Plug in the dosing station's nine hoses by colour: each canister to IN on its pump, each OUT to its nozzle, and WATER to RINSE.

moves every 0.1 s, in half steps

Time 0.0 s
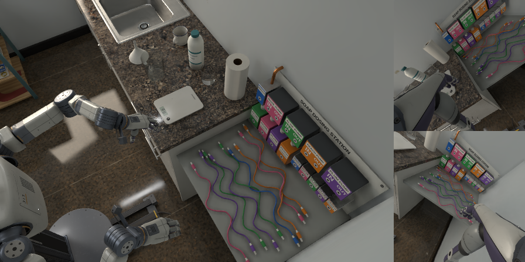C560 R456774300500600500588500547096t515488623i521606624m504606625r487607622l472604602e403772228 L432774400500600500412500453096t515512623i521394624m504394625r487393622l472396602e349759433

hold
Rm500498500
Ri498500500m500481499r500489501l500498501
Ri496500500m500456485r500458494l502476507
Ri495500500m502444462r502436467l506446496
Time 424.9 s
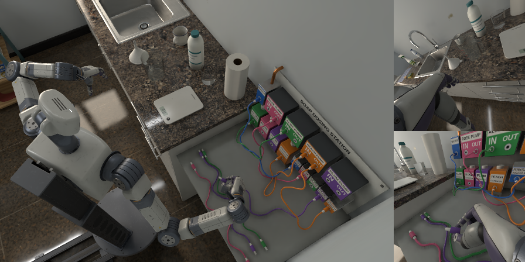C560 R522825364449572547567500574003t514533625i516557626m506545563r490543556l478541551e460827310 L368777473500600500454500411096t515512623i521394624m504394625r487393622l472396602e282757476

R591450413e571420456
R591450413e571420472
R593448411500502497500e571408472
R578454430502510489500e541430472
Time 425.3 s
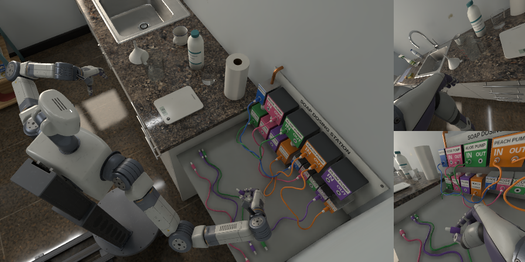C560 R541815346449572547568500574003t514533625i516557626m506545563r490543556l478541551e474810302 L368777473500600500454500411096t515512623i521394624m504394625r487393622l472396602e282757476

R550464465504524474500
R531472493506538463500
R524472506509544460500
R532466510514548464500
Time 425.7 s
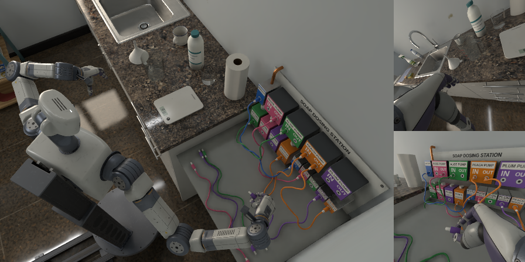C560 R550808342478578558580481556003t514533625i516557626m506545563r490543556l478541551e470812300 L368777473500600500454500411096t515512623i521394624m504394625r487393622l472396602e282757476

R539462508518548468500
R546460503521550473500
R552458498523552477500
R558458495523552483500
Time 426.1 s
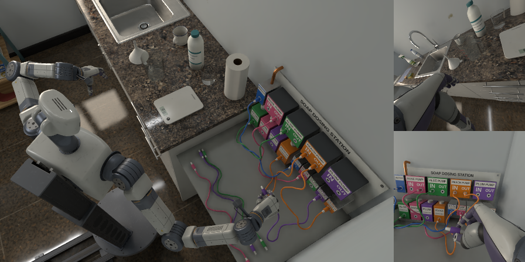C560 R561800343516570570588459522003t515533625i516557626m506545563r490543556l478541551e465822306 L368777473500600500454500411096t515512623i521394624m504394625r487393622l472396602e282757476

R563460492525552490500
R566464486527554497500
R568470481526556504500
R569478476523556510500
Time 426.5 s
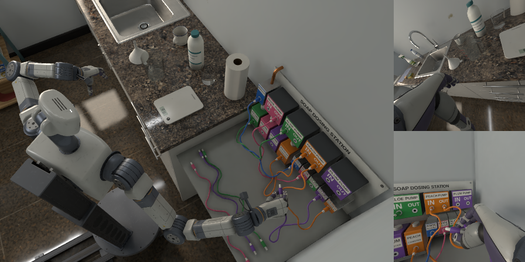C560 R575792340544557569588456481003t515533625i516557626m506545563r490543556l478541551e467825313 L368777473500600500454500411096t515512623i521394624m504394625r487393622l472396602e282757476

R568482475521554516500e545498561
R562490472517552523500e553490564
R556494470513552528500
R546494466509550532500
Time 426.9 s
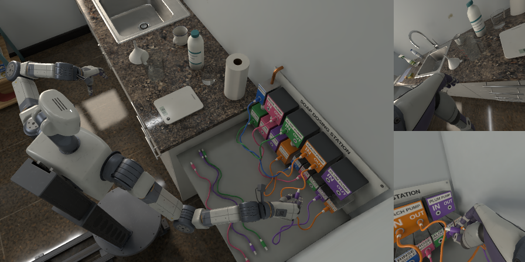C560 R587789335559555559580469449003t515533625i516557626m506545563r490543556l478541551e477823324 L368777473500600500454500411096t515512623i521394624m504394625r487393622l472396602e282757476

R535490464505548537500
R519484464502546540500
R506478463497546543500
R514478475497540540500
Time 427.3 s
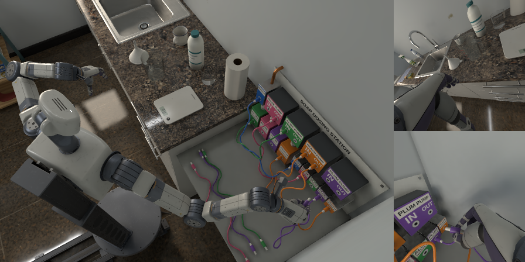C560 R593787326559571539561493421003t515533625i516557626m506545563r490543556l478541551e488812326 L368777473500600500454500411096t515512623i521394624m504394625r487393622l472396602e282757476

R538482496495530533500
R568496517496518523500
R590508535
R596514543
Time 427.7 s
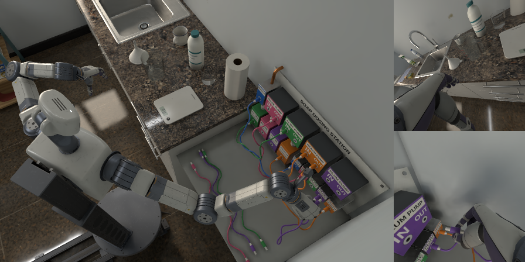C560 R605786328551581529549500413003t515533625i516557626m506545563r490543556l478541551e499794327 L368777473500600500454500411096t515512623i521394624m504394625r487393622l472396602e282757476

R582510541500500500500
R564506533
R537502522
R516500512
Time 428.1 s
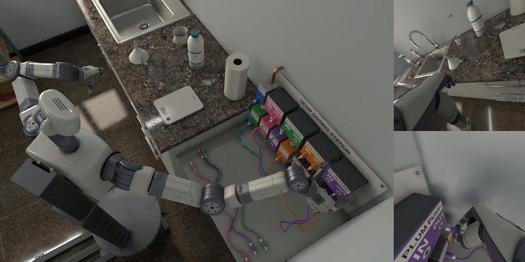C560 R618787333551581528548500412003t515533625i516557626m506545563r490543556l478541551e505780332 L368777473500600500454500411096t515512623i521394624m504394625r487393622l472396602e282757476

hold
hold
R500500503
hold
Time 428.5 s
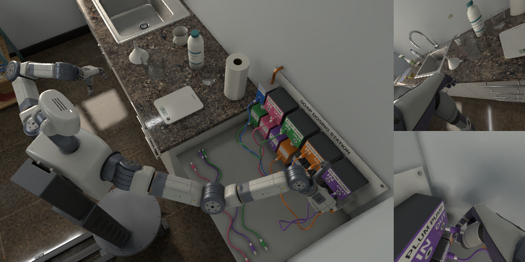C560 R619787334551581529549500413003t515533625i516557626m506545563r490543556l478541551e505780332 L368777473500600500454500411096t515512623i521394624m504394625r487393622l472396602e282757476

hold
hold
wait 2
Rt501523491
hold
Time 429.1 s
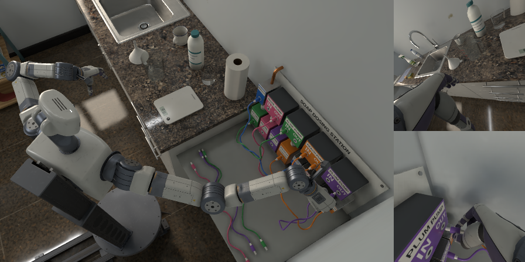C560 R619787334551581529549500413003t514533625i516557626m506545563r490543556l478541551e505780332 L368777473500600500454500411096t515512623i521394624m504394625r487393622l472396602e282757476

hold
hold
hold
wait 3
R503500500500506500500
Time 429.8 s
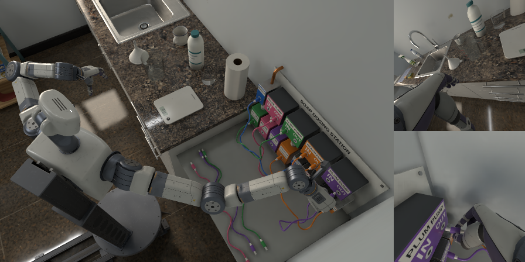C560 R619787334551581529549500413003t514533625i516557626m506545563r490543556l478541551e505780332 L368777473500600500454500411096t515512623i521394624m504394625r487393622l472396602e282757476

R506500503499512501500
R507500504499516501500
R506500503499516501500
R506500503500510500500
